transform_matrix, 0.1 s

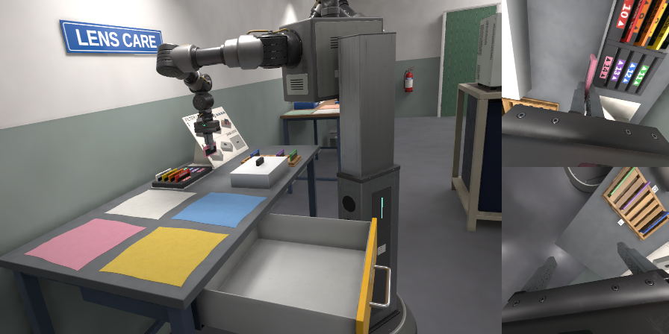R 462 -172 1125, 0 0 -100, 1 100 0, 110. L 479 355 976, 0 0 -100, 82 57 0, 5. Base. Camera -895 945 1288, 83 -48 -28, -52 -85 -10
right matrix: -1.000 0.008 0.000 0.462 0.008 1.000 -0.005 -0.172 0.000 -0.005 -1.000 1.125; gripper: 0.110
left matrix: -0.574 0.819 -0.004 0.479 0.819 0.574 -0.001 0.355 0.001 -0.004 -1.000 0.976; gripper: 0.005
base: 0.000 0.000 0.000

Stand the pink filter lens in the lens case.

right matrix: -1.000 0.008 0.000 0.463 0.008 1.000 -0.005 -0.172 0.000 -0.005 -1.000 1.125
left matrix: -0.574 0.819 -0.002 0.511 0.819 0.574 0.002 0.395 0.003 -0.001 -1.000 0.970; gripper: 0.000
